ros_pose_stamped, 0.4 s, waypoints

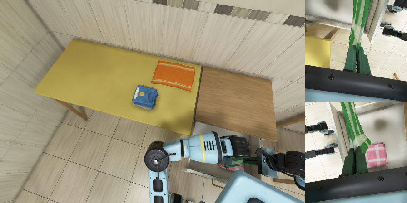R 469 -75 1040, -1 30 -96, 100 1 0, 4. L 463 79 1041, -1 0 -100, -100 0 1, 4. Base. Camera 314 367 1787, 41 13 -90, 29 -96 -1
right_pose: {position: {x: 0.4687, y: -0.0746, z: 1.0400}, orientation: {x: -0.696, y: -0.702, z: -0.104, w: 0.108}}
right_gripper: {position: 0.0036}
left_pose: {position: {x: 0.4630, y: 0.0791, z: 1.0410}, orientation: {x: 0.709, y: -0.705, z: -0.001, w: 0.004}}
left_gripper: {position: 0.0038}
base: {forward: 0.0000, left: 0.0000, turn_left: 0.000}

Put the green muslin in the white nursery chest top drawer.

right_pose: {position: {x: 0.4690, y: -0.0752, z: 1.0402}, orientation: {x: -0.699, y: -0.700, z: -0.102, w: 0.105}}
right_gripper: {position: 0.0061}
left_pose: {position: {x: 0.4634, y: 0.0810, z: 1.0405}, orientation: {x: 0.708, y: -0.706, z: -0.004, w: 0.003}}
left_gripper: {position: 0.0004}
base: {forward: 0.0000, left: -0.0097, turn_left: 0.000}
